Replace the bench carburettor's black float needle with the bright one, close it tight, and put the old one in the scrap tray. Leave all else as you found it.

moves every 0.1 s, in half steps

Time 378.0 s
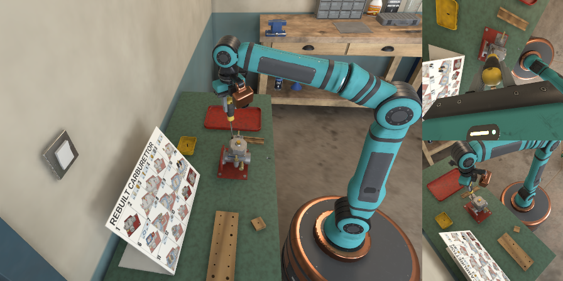C542 R514651462506600502589494544031

R486498522481466488500
R493500513
hold
hold
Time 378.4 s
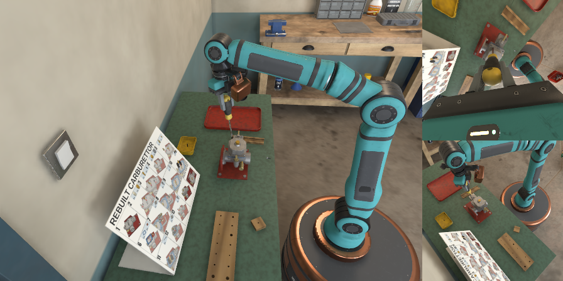C542 R512651465512599495581493558031

R504496500500500500500
hold
hold
hold
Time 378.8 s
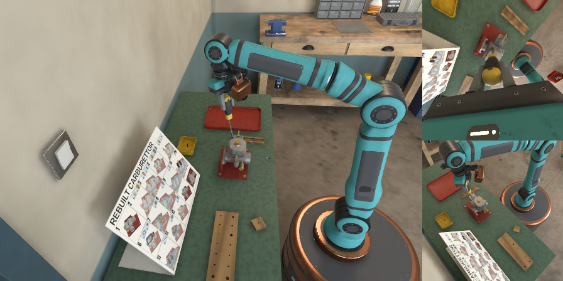C542 R512651465512599495581493558031

hold
R502498500500498500500
hold
hold
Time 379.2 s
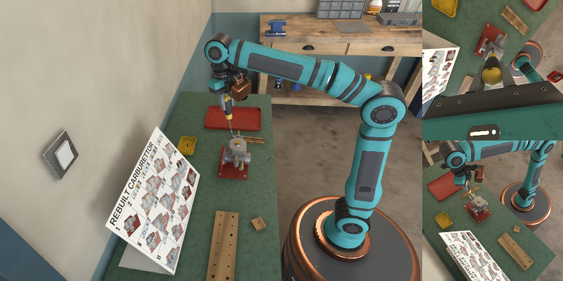C542 R512651465512599495581493558031

hold
hold
hold
hold
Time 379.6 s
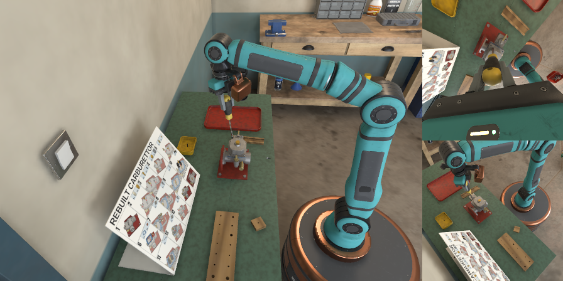C542 R512651465512599495581493559031

hold
hold
hold
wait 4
R505486493504500504500
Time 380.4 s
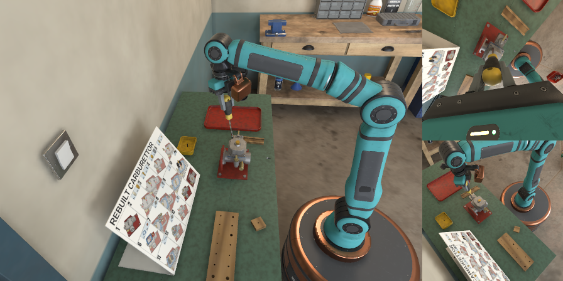C542 R512651465512599495581493559031

R509474489509500507500
R521456492510496517500
R528448499506494521500
R527458505502494520500
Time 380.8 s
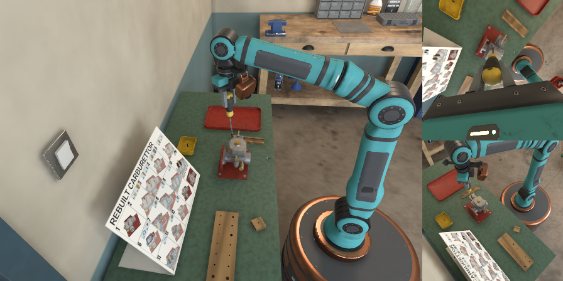C542 R514647464507600499580495559031

hold
hold
hold
hold
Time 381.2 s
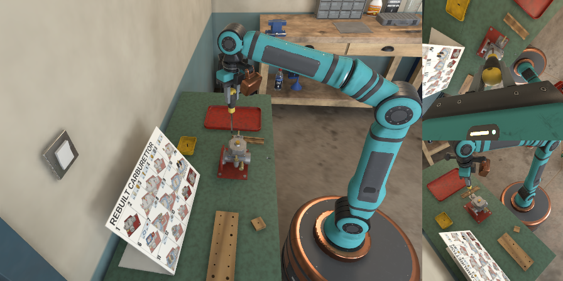C542 R516643465500600499579500561031

R504484498
R502472498500504500500
R502454496500526500500
R501448486500548498500
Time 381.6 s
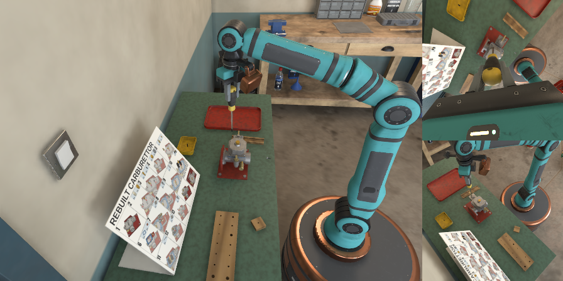C542 R516639464500600499582500558031

R500466444496556496500
R499494398492548497500
R499522361487536495500
R502532351485530496500
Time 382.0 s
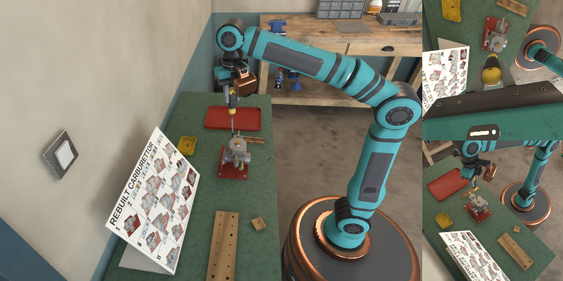C542 R516637450502600496595500530031

R504536349483526496500
R506538351482526498500
R508540350482524500500
R508540350482526500500
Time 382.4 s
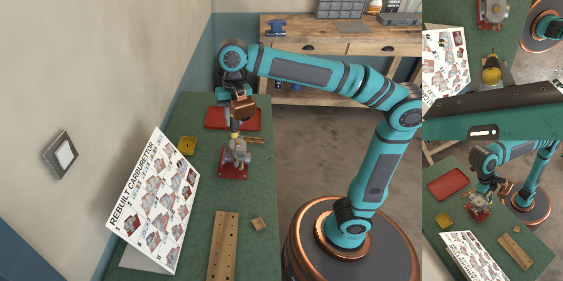C542 R516643425502599486599500515031

R510540350484524500500
R510540350484526500500
R514540350482524500500
R516540349482524502500
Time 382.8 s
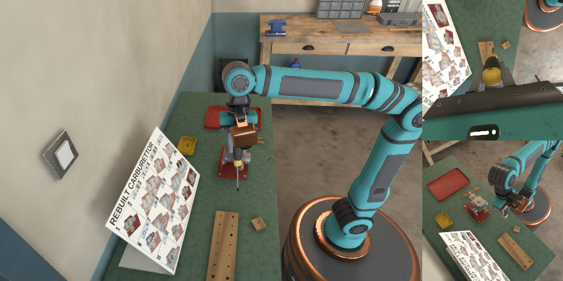C542 R518650402500598479600500501031

R516542349482524502500
R518542347482526502500
R520542347482526502500
R522544347482524504500
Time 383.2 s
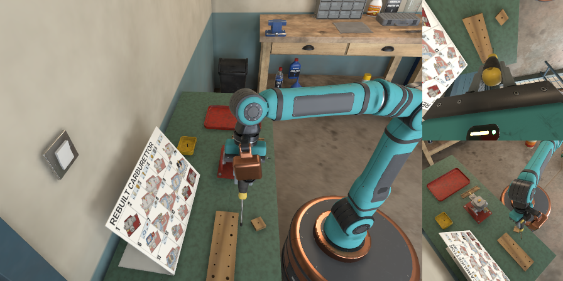C542 R520659372495595469599499484031

R522544347485524506500
R524544347485524506500
R526546348483524506500
R525552359483522506500
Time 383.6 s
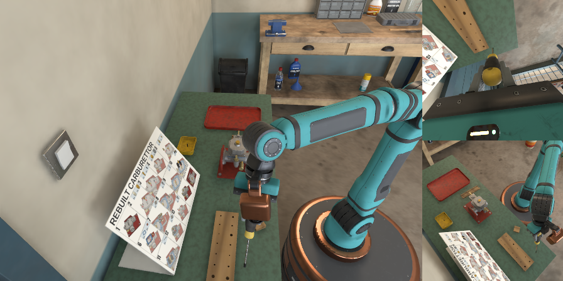C542 R524667345488592462595500469031

R523568397485518506500
R516580442487510505500
R512582481488504505500
R508568501490502505500
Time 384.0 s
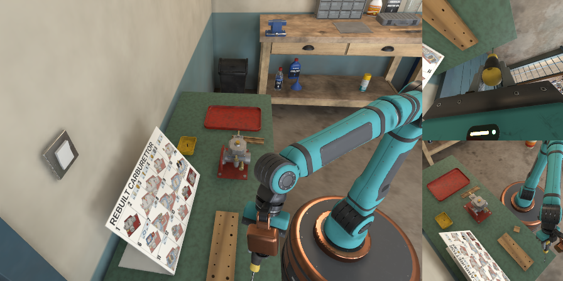C542 R527680332482588456592500462031

R507542505494500503500
hold
R502502502
hold
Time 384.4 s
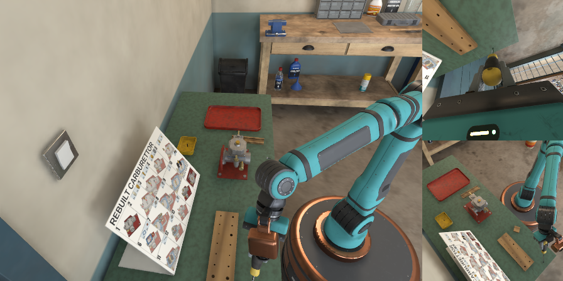C542 R527686332481586454592500462031

hold
R507508513498500502508
R513518527496500502500
R523536546492500503500
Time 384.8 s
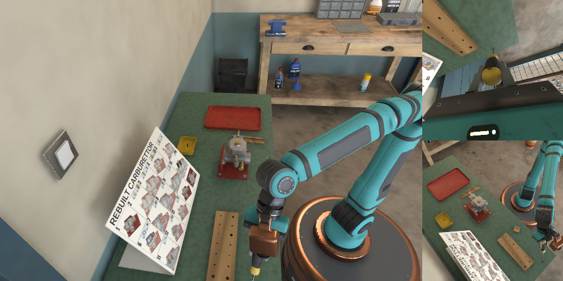C542 R528688335480585452592500462032

R528550555490500503508
R528566559488500505500
R526574558485500508500
R524580552483502508500
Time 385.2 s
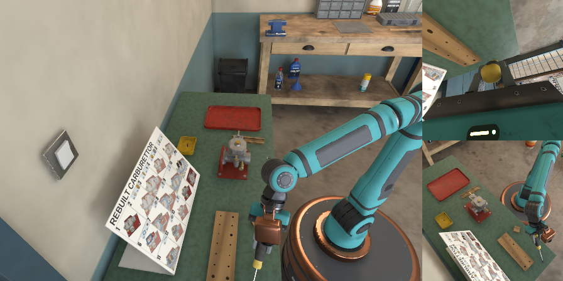C542 R533699345477580445592500462032

R519584544483502508500
R516580535485500508500
R513574525488500505500
R510560517490500505500
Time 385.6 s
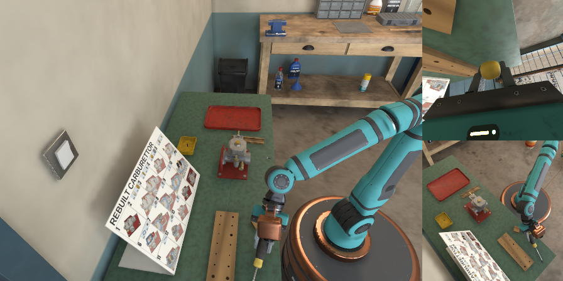C542 R535713350474573437592500461032

R507548509492500503500
R505530506494500503500
R502518502496500500518
hold
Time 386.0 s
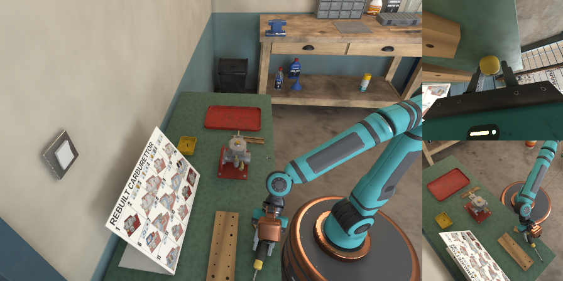C542 R535718351473571435592500461038

hold
hold
hold
hold
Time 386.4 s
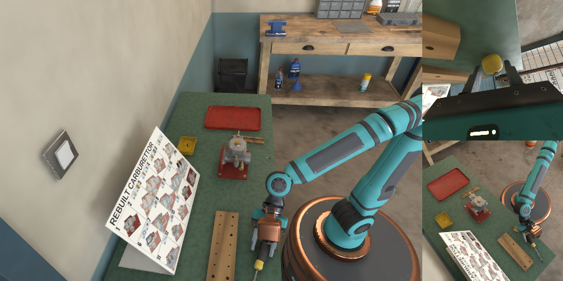C542 R535719351473571435592499461050

hold
R502470502
R501440506
R497408526506508497500
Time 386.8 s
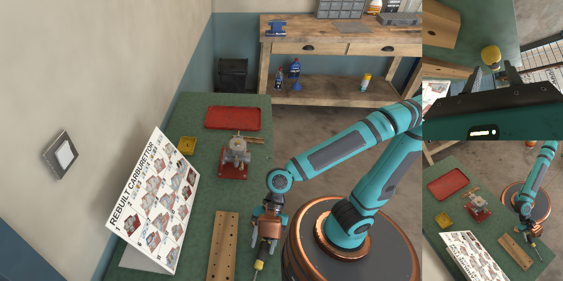C542 R535715352473571435592499461050

R490400555515518494500
R482410592525532487500
R475430621530540483540
R472448638534546478540
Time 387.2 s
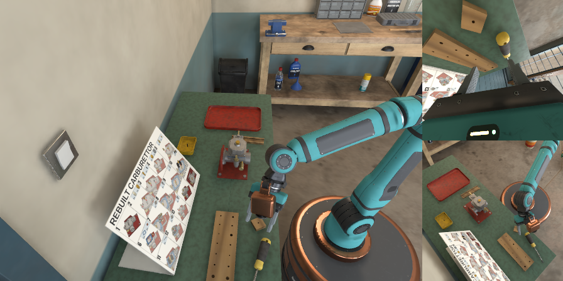C542 R532699368469581451584499445075

R471454644534548476540
R473454644533548472524
R475454643531548471500
R477454643529548469500
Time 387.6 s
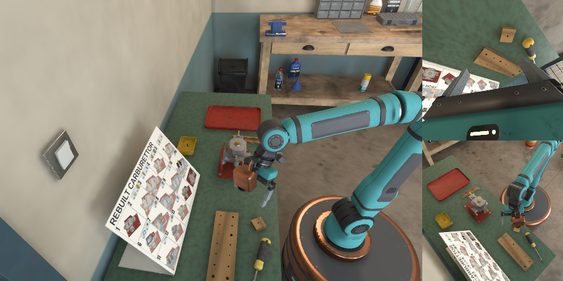C542 R527692389471592472567499426110

R479454643527548467500
R481452641524548463500
R481452641522548461500
R483454639520548460500
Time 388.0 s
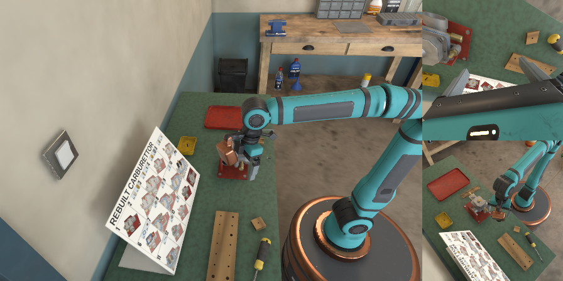C542 R523683417489599494540499408110

R483456639516548460500
R483466639514550458500
R483476641509550457500
R483492639507550455500
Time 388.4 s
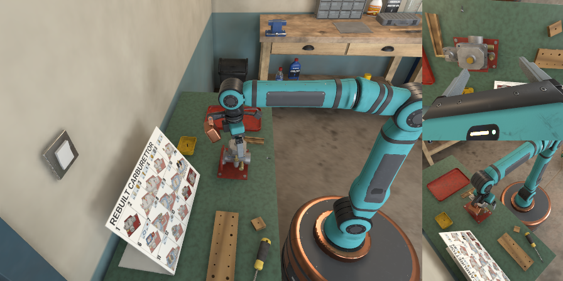C542 R520677441513599500511499401110

R484502630503546457500
R487508606500538464500
R490510577499528474500
R497506543500516484500
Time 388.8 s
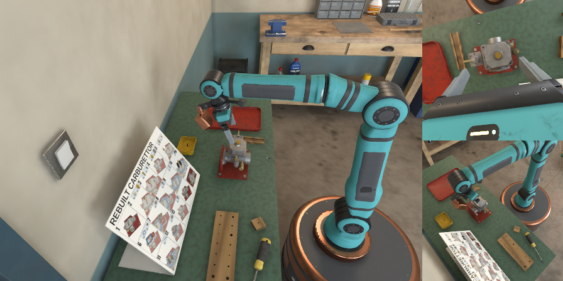C542 R517678459532595495488499401110

R500504518
hold
hold
hold
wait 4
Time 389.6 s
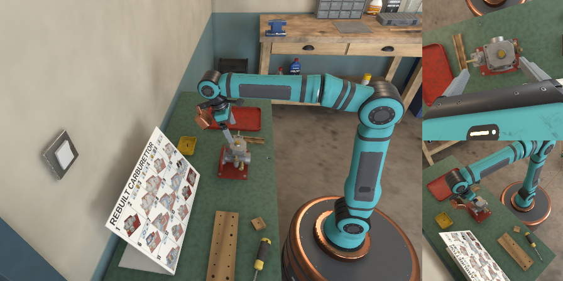C542 R517679460534594495487500401110

hold
R507500491503500514496
R514502482509500527500
R525504469515500543496
R530504463517498550500
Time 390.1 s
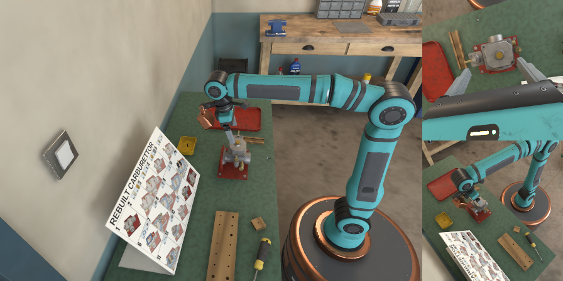C542 R519679457522598499486502401102

R524504465517498548496
R517504474514498539500
R509512487509498523496
R504522496
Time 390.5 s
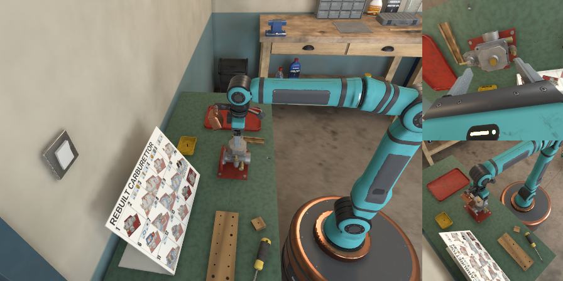C542 R522681453498600508486508401094

R502532502502500502496
R500538504500500500500
R500540504500500500496
R500540502
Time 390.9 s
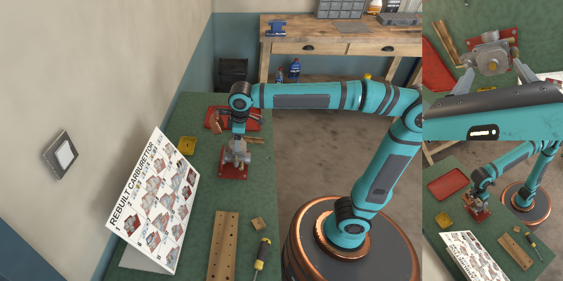C542 R522686453497600509486508401086

R502534502500500500496
R502528502
R502520502500500500496
R502514502
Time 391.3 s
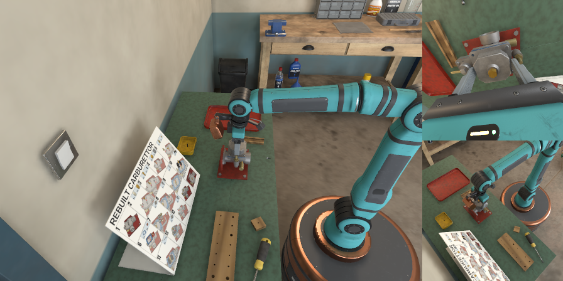C542 R522693453497600509487508401078

hold
R502502500
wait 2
R502500500
R502500500500500502496
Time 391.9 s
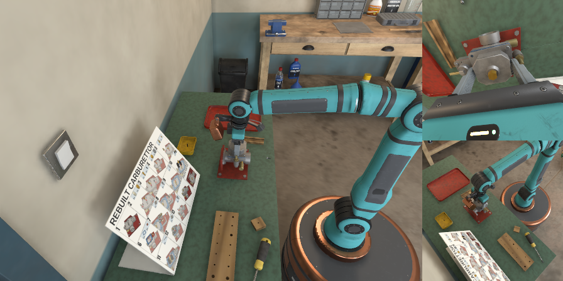C542 R522694453497600509487508401078

hold
R502498500500500500496
hold
R502498500500500500496
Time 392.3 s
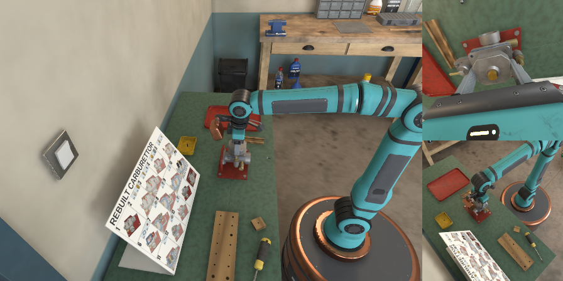C542 R522694453497600509486508401070

hold
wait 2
R502496500
hold
R502494500
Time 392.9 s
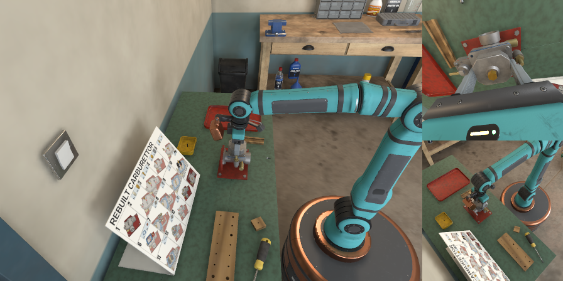C542 R522694453497600509487508401070

R502492500
R502488500
hold
R502486500
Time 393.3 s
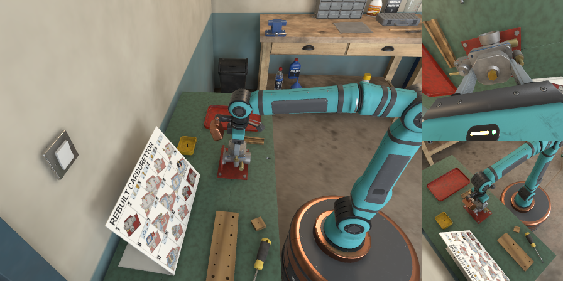C542 R522694453497600509487508401070

hold
hold
hold
hold
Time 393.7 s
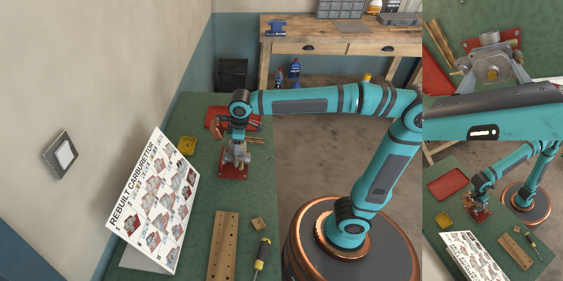C542 R522694453497600509486509401070

R502490500
R502494500
R502496500
R502498500
R502498500500500500500
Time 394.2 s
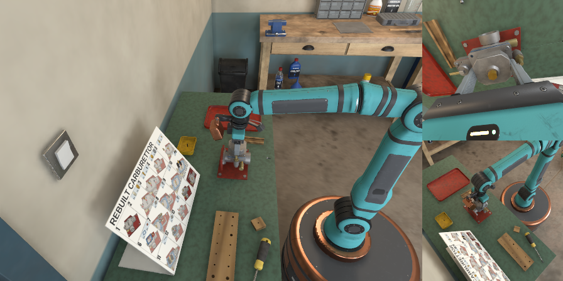C542 R522694453497600509486508401070

R502498500502502500500
R502498500506500497500
R502498500506500495500
R502500500507500493500
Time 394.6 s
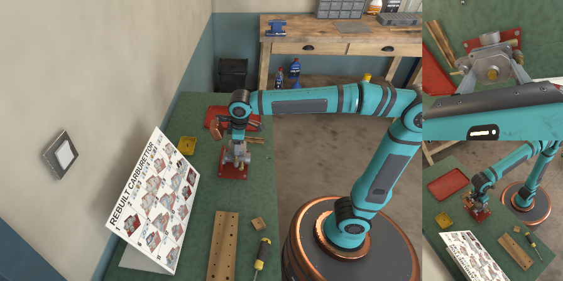C542 R522694453498599510486510401070

R502500500505500493500
R500502500505500493500
hold
R500504500504500496500
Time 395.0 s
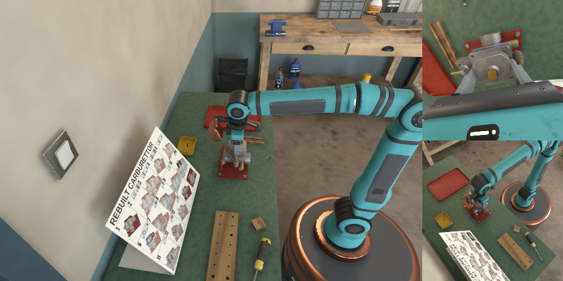C542 R522694453501599512486512402070

hold
hold
R500502500502500500510
R500502500502500500509
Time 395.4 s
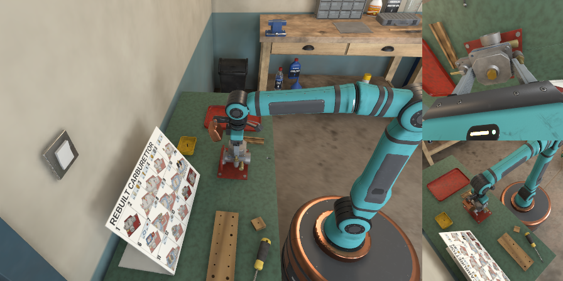C542 R522695453502599512486512402080

hold
hold
hold
hold
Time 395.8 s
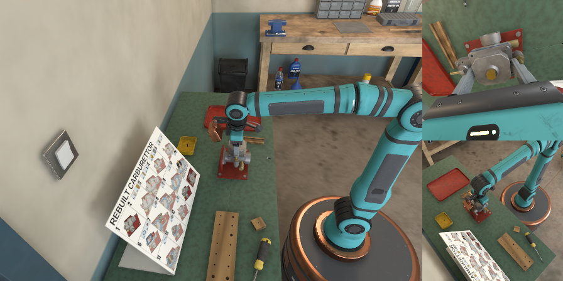C542 R522695453502599513486513402079

R502498500
hold
hold
hold
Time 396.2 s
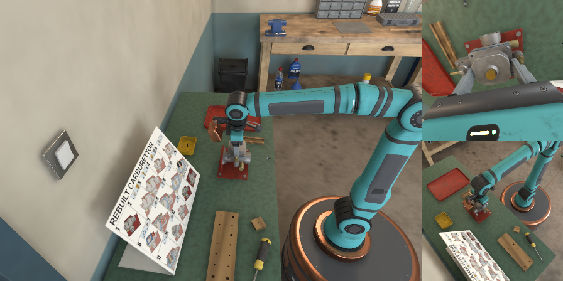C542 R522695453502599513486513402079

hold
hold
hold
hold
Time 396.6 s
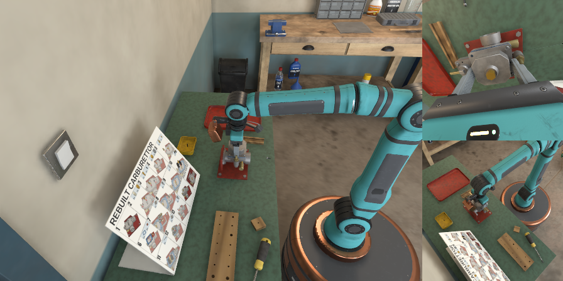C542 R522695453502599513486513402079

hold
hold
hold
hold
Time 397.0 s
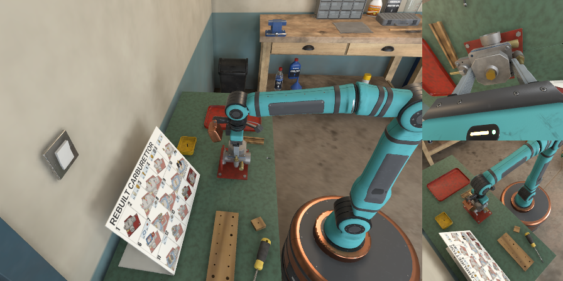C542 R522695453502599513486513402079

hold
hold
hold
hold
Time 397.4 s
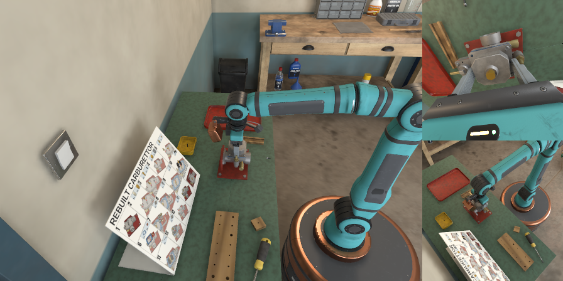C542 R522695453502599513486513402079

hold
hold
hold
hold
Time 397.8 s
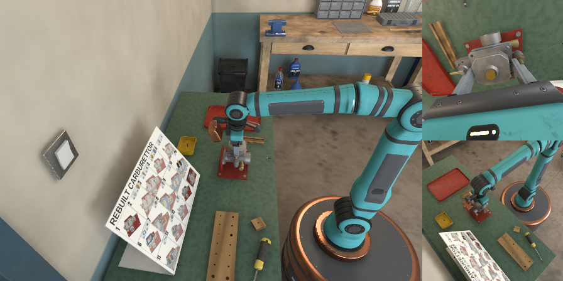C542 R522695453502599513486513402079

hold
hold
hold
hold
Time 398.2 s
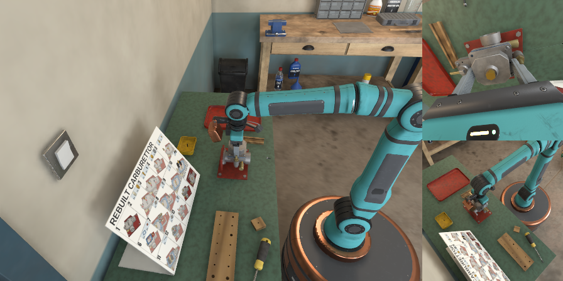C542 R522695453502599513486513402079

hold
hold
hold
hold
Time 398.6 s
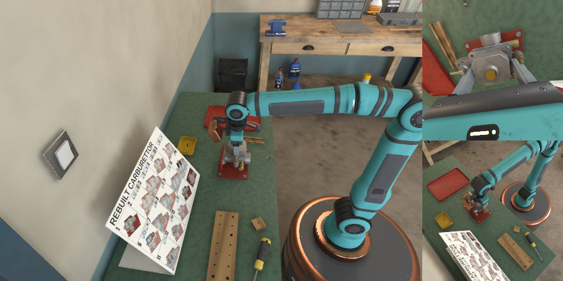C542 R522695453502599513486513402079

hold
hold
hold
hold
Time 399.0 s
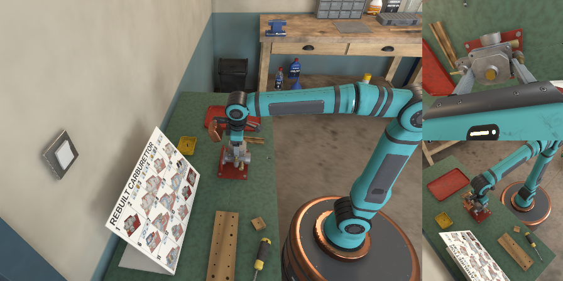C542 R522695453502599513486513402079

hold
hold
hold
hold
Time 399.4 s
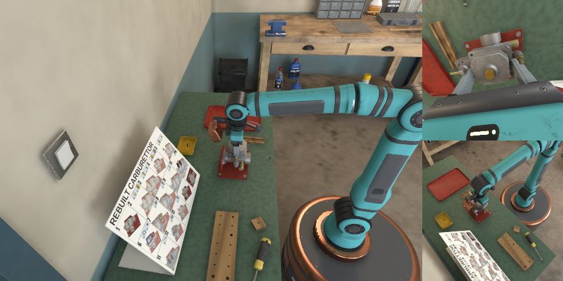C542 R522695453502599513486513402079

hold
hold
hold
hold
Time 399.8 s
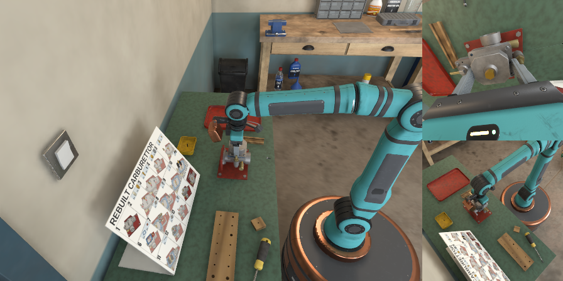C542 R522695453502599513486513402079

hold
hold
hold
hold
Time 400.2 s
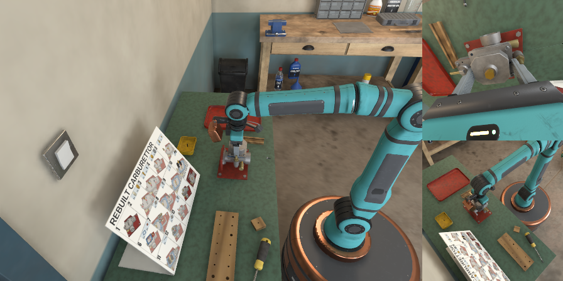C542 R522695453502599513486513402079

hold
hold
hold
hold
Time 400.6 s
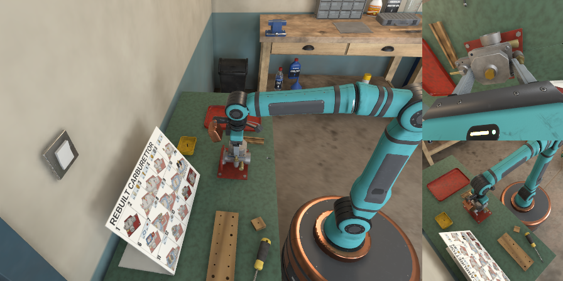C542 R522695453502599513486513402079

hold
hold
hold
hold
